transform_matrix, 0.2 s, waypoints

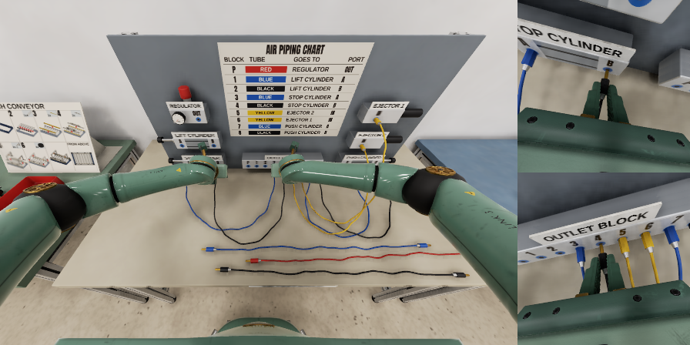R 624 -99 875, 67 0 -74, 0 -100 0, 12. L 620 171 874, 67 3 -74, 3 -100 -2, 13. Base. Head 0 47. Camera 141 0 1386, 68 0 -73, 0 -100 0
right matrix: 0.741 0.001 0.671 0.624 0.001 -1.000 0.000 -0.099 0.671 0.001 -0.741 0.875; gripper: 0.012
left matrix: 0.742 0.027 0.670 0.620 0.009 -0.999 0.031 0.171 0.670 -0.017 -0.742 0.874; gripper: 0.013
base: 0.000 0.000 0.000
head: 0.001 0.822

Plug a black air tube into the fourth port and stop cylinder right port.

right matrix: 0.740 0.000 0.672 0.629 0.000 -1.000 0.000 -0.099 0.672 0.000 -0.740 0.875; gripper: 0.000
left matrix: 0.742 0.027 0.670 0.625 0.008 -0.999 0.031 0.170 0.671 -0.018 -0.742 0.875; gripper: 0.000
